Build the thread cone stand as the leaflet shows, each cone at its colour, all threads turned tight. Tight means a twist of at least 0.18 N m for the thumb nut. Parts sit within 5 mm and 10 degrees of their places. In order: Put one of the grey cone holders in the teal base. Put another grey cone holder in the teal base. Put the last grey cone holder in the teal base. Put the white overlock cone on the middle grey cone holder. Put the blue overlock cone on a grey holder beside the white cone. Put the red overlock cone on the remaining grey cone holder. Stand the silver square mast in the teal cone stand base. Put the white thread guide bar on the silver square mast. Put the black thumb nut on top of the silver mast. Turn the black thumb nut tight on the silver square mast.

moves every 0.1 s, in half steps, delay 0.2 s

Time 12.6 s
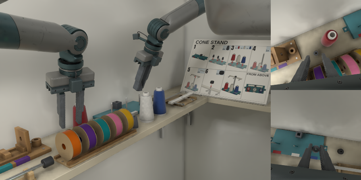C514 R502567527467591527562500578026e597467530 L449574442485597521581500559042e417490357

R503532501 L495560513
R503542501 L493566514
R500556500 L491560513501500502500
R501570497e481546489 L494550510
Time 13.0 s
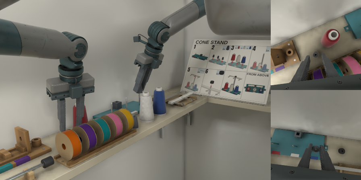C514 R502571528467591527564501577026e597470530 L448580444485597521581500558042e418492358

R501570497 L496534506
R504560498
R504538498
hold
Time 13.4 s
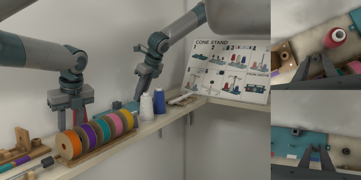C514 R501581528467591527564501577026e595476529 L447588446485597521581500558042e420497359

hold
hold
hold
hold
hold
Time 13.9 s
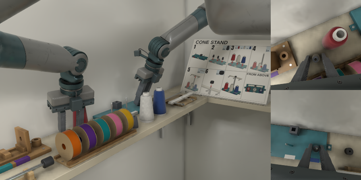C514 R502584528467590527564501577026e595479528 L447588446485597521581500558042e420497359

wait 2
R501502497500500500514 L503496501500500500460
L503496501500500500460
L503498501500500500474
L502498499
R505484497 L501484497
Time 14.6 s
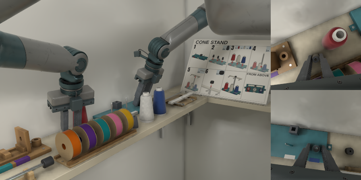C514 R502585528467590527564500577040e595480528 L447588446485597521581500558026e420497359

R508458494 L501458497
R516428497499500498500e517450512 L502424499e484460499
R526402503498500496500e526428517 L502394499e479442501
R541392520496500495500e542418518 L504374505
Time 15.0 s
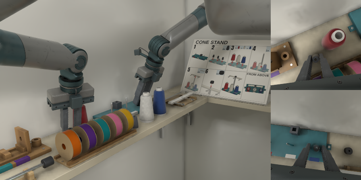C514 R502582527467590527564501577040e595479528 L447585446485597521582500558026e420496359

R557396540494500492500e554414516 L510368511
R571408557491500491500e570424513 L522374532
R578422567491500491500e571430508 L536392556
R579436569491500491500 L550422582
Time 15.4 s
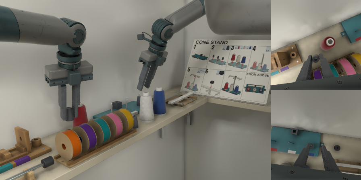C514 R508566531469592525564500577040e601467531 L447567447485596521581500558026e417487359

R574450567494500492500 L562454601
R562466555495500494500 L568486610
R546486540496500495500 L570506615
R532498525 L572518614
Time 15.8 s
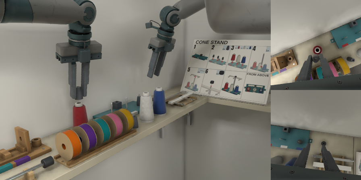C514 R520557541474594521564501577040e613457532 L455555459485597521581500558026e418482372

R517502512498500496500 L571524612e558522621
L567526608
L561528600
L553530588
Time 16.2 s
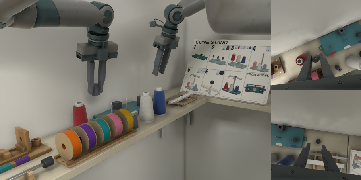C514 R525556546475595519564501577040e619455532 L466558478485597520581501558026e425486392

L545534572
L533534551
L519534531
L510528515
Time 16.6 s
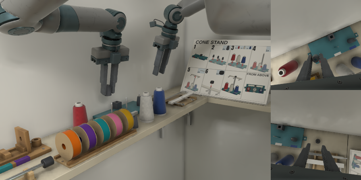C514 R525556546476595519564500577040e619456532 L474563492485597520581501558026e435489407

L504518505502500499500
hold
hold
hold
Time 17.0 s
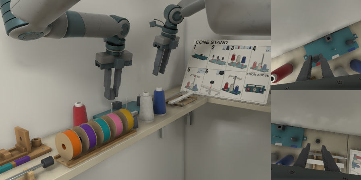C514 R525556546476595519564500577040e619456532 L476567495485597521581500558026e439492411

hold
hold
hold
L497498495
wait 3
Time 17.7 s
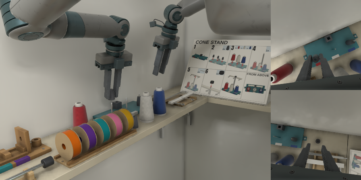C514 R525556546476595519564500577040e619456532 L476567495485597521581500558026e438492410

hold
L500508496
L499520494
L499532494
L500542496503500501500
L501558497e513528498
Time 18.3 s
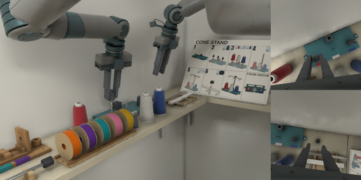C514 R525556546476595519564500577040e619456532 L475568494485597521581500558026e438493410

L501572497
L499572498
L500564496
L499540498
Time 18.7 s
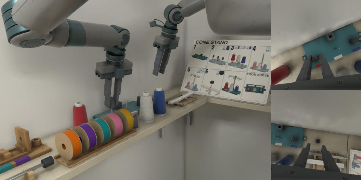C514 R525556546476595519564500577040e619456532 L475577494485596522581500558026e440497409

hold
L499506498500500500500
hold
hold
